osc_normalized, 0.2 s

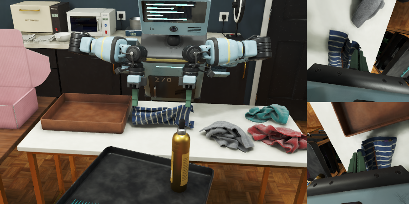R 530 -145 925, 27 -1 -96, -96 6 -27, 2. L 533 79 933, 26 -2 -96, 96 -9 26, 2. Base. Camera 1674 38 1477, -90 -8 -43, -9 100 1

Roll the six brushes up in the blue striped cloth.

[-0.047, 0.005, 0.014, 0.001, -0.006, 0.000, 0.93, -0.045, 0.000, 0.002, 0.000, -0.007, 0.003, 0.93, 0.000, 0.000, 0.000]
